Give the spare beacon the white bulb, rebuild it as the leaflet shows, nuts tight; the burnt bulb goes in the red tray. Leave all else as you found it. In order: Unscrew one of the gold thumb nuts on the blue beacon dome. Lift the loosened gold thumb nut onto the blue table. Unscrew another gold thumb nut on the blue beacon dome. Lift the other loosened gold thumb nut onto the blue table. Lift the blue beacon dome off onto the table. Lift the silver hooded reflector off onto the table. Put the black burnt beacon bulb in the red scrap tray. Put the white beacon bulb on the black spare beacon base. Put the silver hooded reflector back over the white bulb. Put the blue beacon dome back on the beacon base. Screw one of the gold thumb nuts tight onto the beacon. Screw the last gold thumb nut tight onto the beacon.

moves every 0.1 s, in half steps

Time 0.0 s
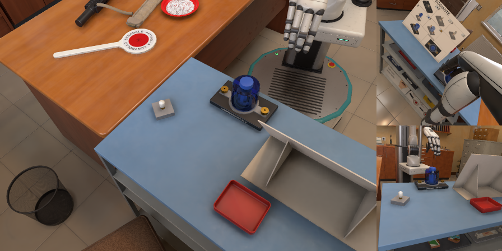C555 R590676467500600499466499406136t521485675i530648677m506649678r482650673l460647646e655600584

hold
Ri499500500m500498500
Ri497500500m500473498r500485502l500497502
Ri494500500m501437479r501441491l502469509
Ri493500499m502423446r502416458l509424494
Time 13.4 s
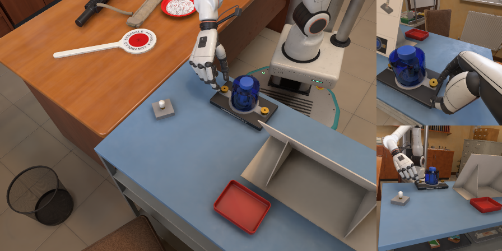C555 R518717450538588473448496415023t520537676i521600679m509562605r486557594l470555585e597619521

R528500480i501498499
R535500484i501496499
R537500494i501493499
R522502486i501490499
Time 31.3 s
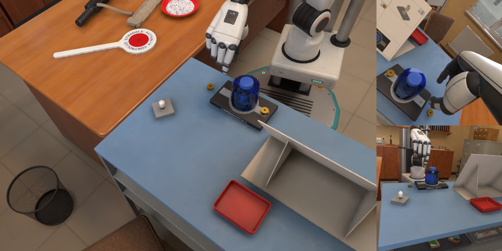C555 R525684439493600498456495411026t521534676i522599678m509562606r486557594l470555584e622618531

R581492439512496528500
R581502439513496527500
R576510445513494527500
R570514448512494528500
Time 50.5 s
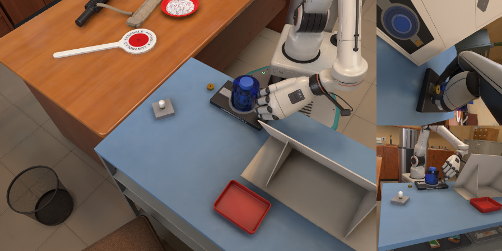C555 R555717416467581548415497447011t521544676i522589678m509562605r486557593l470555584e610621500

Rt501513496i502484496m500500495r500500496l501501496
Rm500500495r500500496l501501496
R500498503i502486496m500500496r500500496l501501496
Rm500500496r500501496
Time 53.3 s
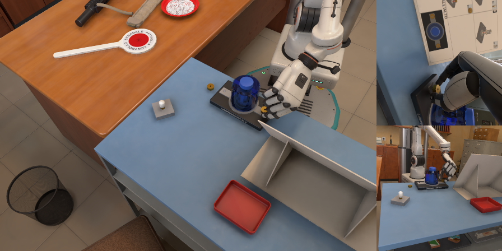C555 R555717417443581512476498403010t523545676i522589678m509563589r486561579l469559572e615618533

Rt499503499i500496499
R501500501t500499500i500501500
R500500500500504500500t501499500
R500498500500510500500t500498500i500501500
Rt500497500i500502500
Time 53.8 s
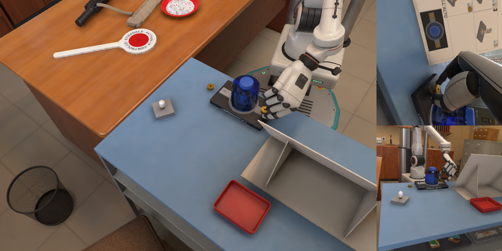C555 R555717417443581514472497404013t523544676i522591679m509563589r486561579l469559572e614618532

R500500500500504500500t500494500i500506499m500499502r500499502l500499502
R506500497500510500500t500493500i500508499m500497505
R511500491500516500500t499494501i499506500m500499510r500497509l500499506
R512500479501512501500m499500512r500498506l502496506
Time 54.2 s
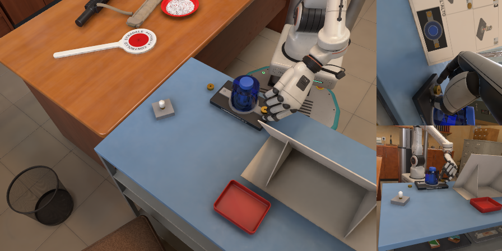C555 R557717416445581518465497406022t522536676i522599678m509561595r486559583l468558575e613618528

R507498473m499500509l501498508
R493500485i500499500m500500506r500500503
R477500500l500501504
R468498508m500501502r500500503
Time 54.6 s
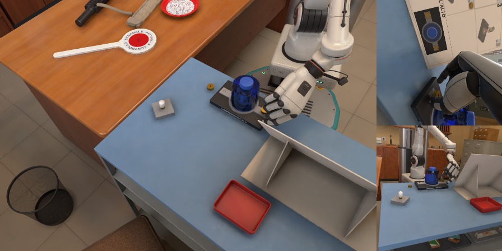C555 R556717413445581520463498407026t522533677i521600678m509561604r486558589l469556582e613618523

R466498506t499501500r500500503l501500502
R467498499t498503499r500500503
R473498496499502501500t498504499r500500503
R490498516499516501500t499506499r500499502
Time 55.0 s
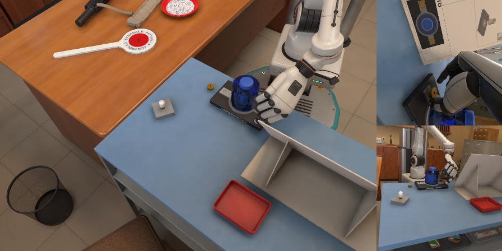C555 R549717413445581521462498407028t520531677i521599678m509561605r486558593l470556584e612618523

R506498537499528501500
R513498527500532500500t501502500
R513498504500532500500t501499500
R514500491501532501500
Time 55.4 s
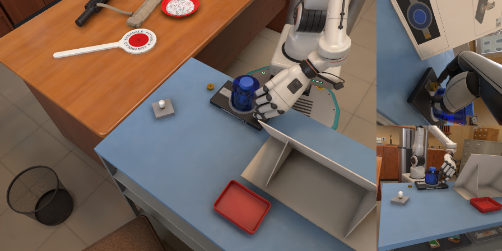C555 R551717418451582531442497418024t521536676i521599678m509562605r486557594l470556584e612618519

R513500490503532500500
R513500490503530500500
R511500491501530501500t500502500i500496500
R506500494501534501500t500504500i500494500
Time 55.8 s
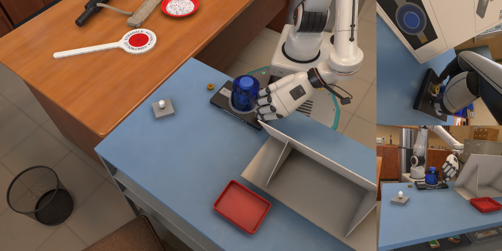C555 R554717416460581542425497434024t521535676i521599678m509562605r486557594l470556584e611619507

R499500496501534501500t500504500i500494500
R497500500503520500500t500504500i500494499
R499498501501506499500t500503500i500494499
Rt500503500i500494500
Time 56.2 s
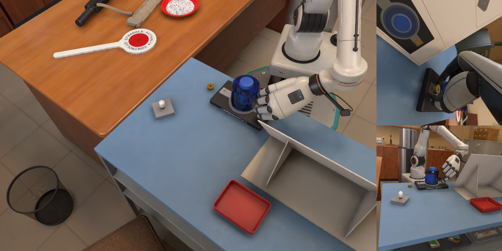C555 R555717416467581549415498447016t521539676i522592678m509562605r486557594l470556584e610621500

Rt500504500
Rt500504500i500501500
R500500503t500504500
Rt500499500i500497499
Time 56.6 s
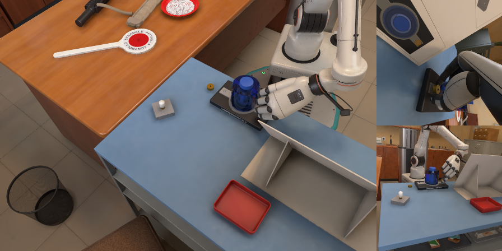C555 R555717416468581549415498447012t521543677i522590678m509562605r486557594l470556584e610621500

Rt501504498i501490498m500500498r500501498l500500499
Rt501510497i502485496m500499495r500500496l500500496
Rt501514496i502484495r500500496l501501496
R500498503500498500500i502485496m500500495r500500496l501501496
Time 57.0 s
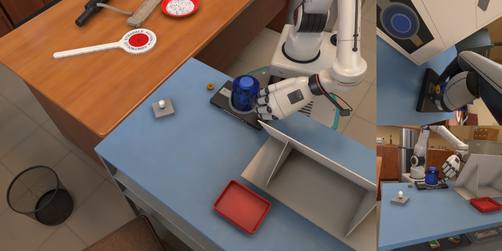C555 R554717416468581548415498447009t521544676i522587678m509561602r486557590l470556581e610621500

R503498503500486500500m500500495r500500496l501501497
R506498506500474500500r500500496l501501497
R506498508500468500500m500500496r500501496l500501497
R504498507499466499500m500500496r500501496l500501497
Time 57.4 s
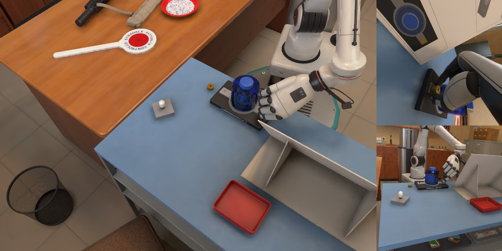C555 R555717416459581543425498434008t521545676i522587678m509562597r486557586l470558577e611619507

R504498507499466499500
R503498508499466499500m500500496r499501496l500501497
R503498508499466499500
R504498510499466499500m500501497r499502498l500501497
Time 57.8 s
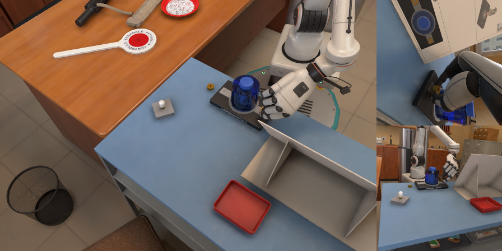C555 R555717416450581531445498416009t521545676i522587678m509562592r486558581l469559574e612618518

R503498508499468499500
R503498508499468499500m500502498r500502499
R503498508499466499500
R503498508499468499500
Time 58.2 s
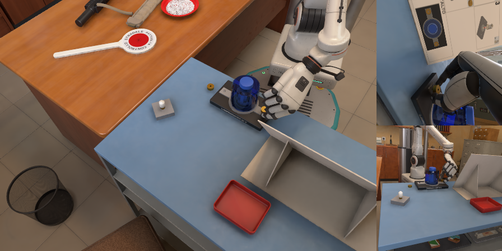C555 R555717416444581517468498405009t521545676i522587678m509564589r486560580l469559572e614618529

R502496507499480499500
R500492506
R500494503
hold
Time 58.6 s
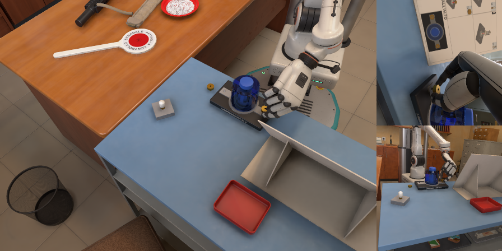C555 R555716417442581512476497403010t521545676i522587678m509564589r486560580l469559572e615618534

Rt502510498i502487496r499501499
Rt501505499i501492497
R499498501t501504499i501493498
R499488501i501495499l500500501
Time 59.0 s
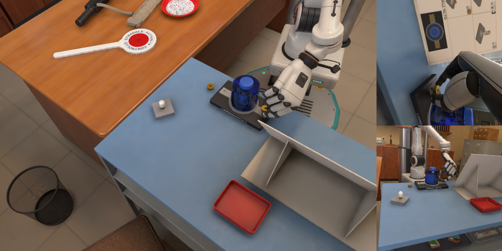C555 R555716417443581512476497403011t521543676i522586677m509564589r485561579l469560572e615618534

R504478499m500500501r500500501
R523478494500504500500
R545488488500508500500
R561506481501514501500t501506499i500493498
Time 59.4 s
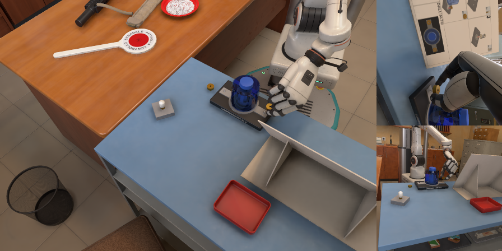C555 R560712415443581513473497404011t521543676i522587678m510564590r485561580l468560573e614618534

R565522479501516501500t501508498i501492497r500500499
R546542484500514500500t501509498i501490497m500500499
R521552493501510499500t502511497i502489497
R507546498501506499500t502513497i502488497r500501499
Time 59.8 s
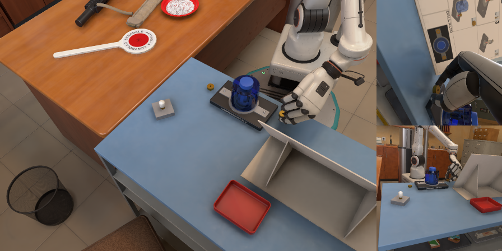C555 R571720412445581520463497407011t521543676i522586678m510564589r486561580l468560573e613618523

R501532501t502514496i502487496
R500518503l501500499
R499510501t501509498i501492498
Rt502507499i501493498
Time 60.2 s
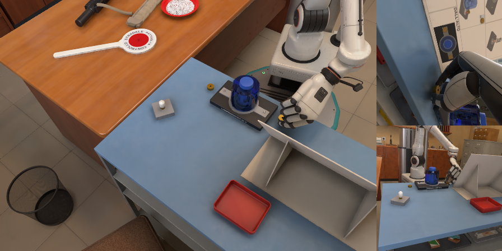C555 R571725412445581520462498407010t520543676i522586678m510564589r486561579l469560572e613618520

R499506501t503509498i501492498
Rt503511497i501490497
Rt504512497i502489497
Rt503510497i502491497
Rt501503499i501497499
R499504501t500499500i500501500
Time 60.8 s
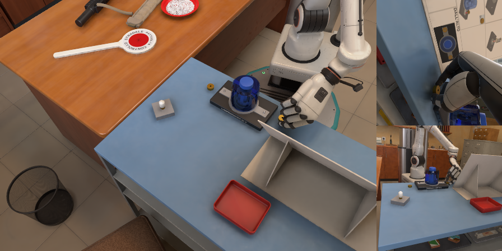C555 R571725412445581520462497407011t520543676i522586677m510564589r486561579l469560572e613618520

Rt500499500i500502500
R500502503t500498500i499503500
Rt500498500i499503500
Rt501494500i500508500m500499502r500499502l500499502
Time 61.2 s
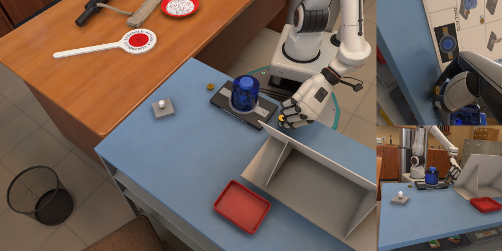C555 R571725412445581520463497407014t520541676i522588677m510564589r486561579l469560572e613618520

Rt501490501i499513501m500500503r500500505
Rt502490501i499514501m499498510r500498505l501497507
Rt503492501i500511501m499499506r500497509l501498504
R499498501t503493500m499500509l501498508
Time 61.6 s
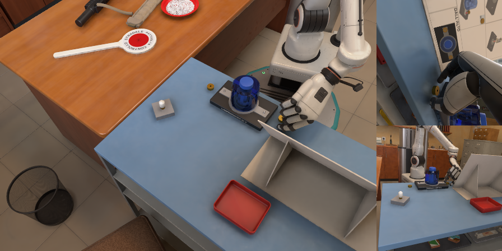C555 R571725412445581520463498407029t519532677i521602678m509562597r486559586l469557578e613618520

R497482503t504488500i500504500m500500503r500501505
R497460503499500499500t504489500m500500503r500500503l501499506
R496438501491502489500t500498500m500500503r500500503l501500502
R493428504487506476500t498504500r500499502l501500502
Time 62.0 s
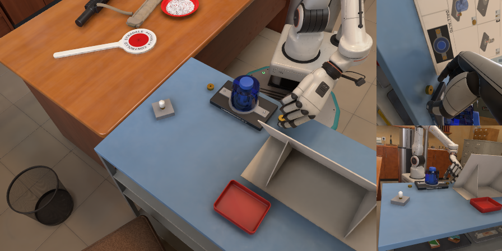C555 R571718412448583518462497407042t523521677i521606678m509562601r486558592l470555584e613618526

R487424507483508469500t498506500m500500503r500499502
R485428507483508469500i500499500m500500503
R483430509481508471500
R480434509481510471500
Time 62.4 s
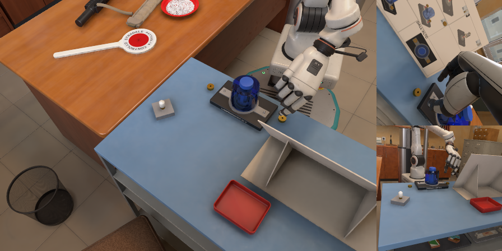C555 R569704413466594510457494410036t521527677i521607678m509562605r486557594l470556585e615619539

R476438513481510468500
R473444516483508469500
R468448519481508471500
R465456519481508471500
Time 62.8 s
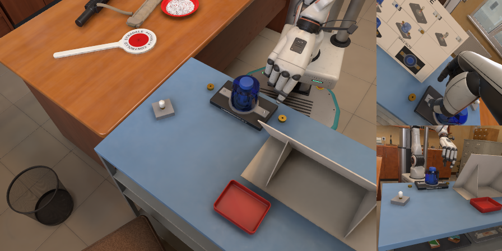C555 R564690416492600496449492414036t521527677i521606678m509562605r486557594l470556585e621620544

R459464522483508469500
R452470526483508469500
R445482530481508471500
R438492535481510471500
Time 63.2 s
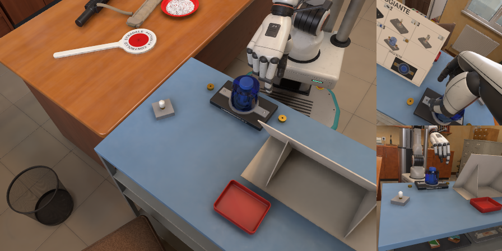C555 R555683421514597482443493418036t521527677i521606678m509562605r486557594l470556585e627620541

R440500533483508469500
R445502530484508471500
R451506528483508472500
R457506525484508473500
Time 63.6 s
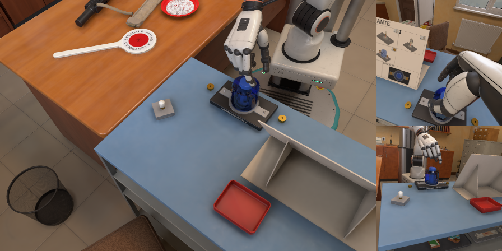C555 R544683427534588467437495423036t521527677i521606678m509562605r486557594l470556585e625619533

R457512525488506480500
R458514523494504489500
R473510516
hold
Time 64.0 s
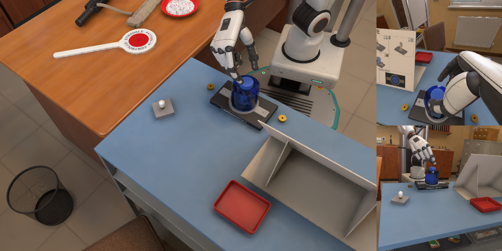C555 R536685431541582461434497425036t521527677i521606678m509562605r486557594l470556585e619618528

R501500501500500500500
hold
hold
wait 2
R501500499
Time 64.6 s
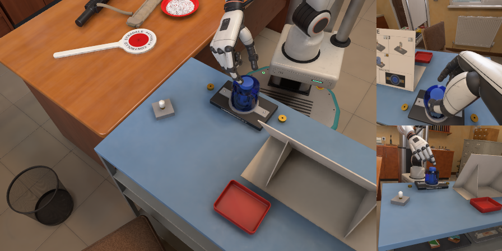C555 R536685431541582461434497425036t521527677i521606678m509562605r486557594l470556585e619618528

hold
R501500499
hold
hold
R500520500t500502500i500497500
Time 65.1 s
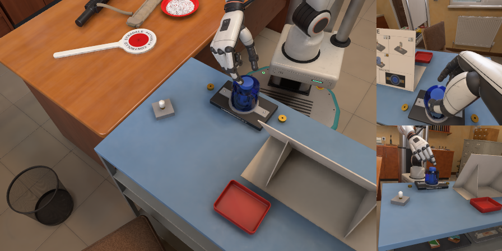C555 R536686431541582461434497425036t521527677i521606678m509562605r486557594l470556585e619618528

R499538499500498500500t500505500i500494500
R500542500
R500530500t500505500i500494500
R501516501t500504500i500494500
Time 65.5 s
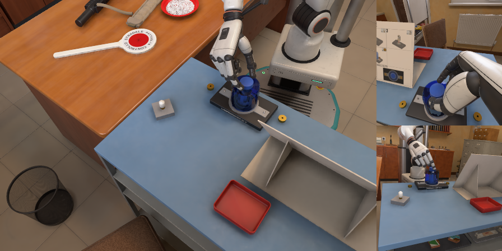C555 R536694431542582461435498424027t522532677i522600678m509562605r486557594l470556585e617618527

Rt500504500i500494500
Rt499504500i499498500
Rt499504500
Rt499505500i500499499
Rt499501499i500496499
Rt499507498i501490498m500500498r500500498l500500498
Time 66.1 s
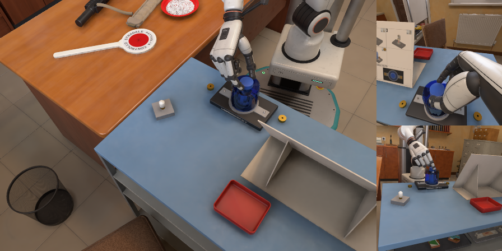C555 R536694431542582461435498424023t523536677i521598678m509562606r486557594l470556585e617618527

Rt500513497i502483497m500499495r500500496l500500496
R500498500t500518496i502480495r500500496l501500496
R500488500m500500495r500500496l501501496
R500474500t500515496i502485496m500500495r500500496l501501496
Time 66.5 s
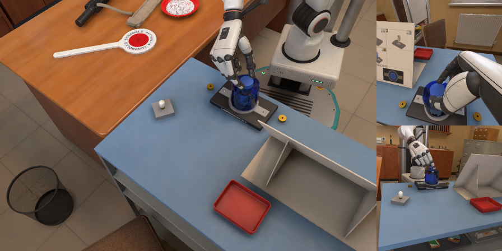C555 R536692431542582461435498424022t521536676i521596678m509562599r486557589l470556580e617618527

R500448500t501514497i502487497r500500496
R501424501t501512498i501489498m500500496r500501496l500501497
R500406500t502514497i502487497m500500496r500501496l500501497
R494400497t502516497i502485497m500500496r500501496l500501497
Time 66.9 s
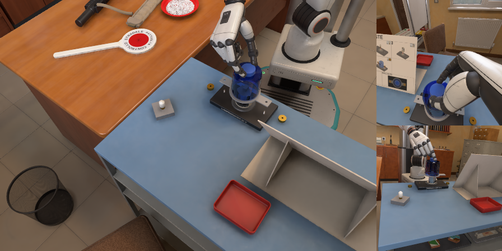C555 R536675431541582461434497425022t522536676i521596678m509562594r486558584l470558576e620618528

R471416483t502517496i502483496m500500496r499501496l500501497
R446442470t502518496i502482495m500501497l500501497
R427470457m500501497r499502498l500501498
R422490452m500502498
